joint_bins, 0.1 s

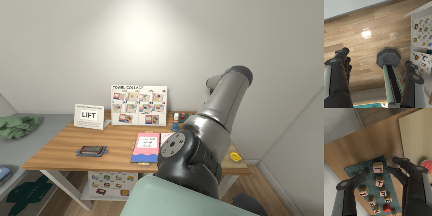R joints 48 122 -102 61 -53 41 -52, -48 -840 36, -1 0 -100, -5 100 0, 37, tips 0 -28 145, 23 41 147, 0 27 146, -23 52 147. L joints 144 30 -137 89 -78 44 -135, 552 277 264, 0 0 -100, 0 -100 0, 126, tips 0 76 145, 23 -74 147, 0 -74 147, -23 -74 147. Torso joints 670. Base. Head -71 33. Camera 81 -87 567, 27 -79 -55, -95 -32 0

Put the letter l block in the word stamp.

129 128 127 128 128 128 128 75 128 128 128 128 128 128 128 128 128 128 128 128 128 128 128 128 128 128 128 255 128 128 128 128 128 128 128 128 128 128 128 128 128 128 128 128 128 128
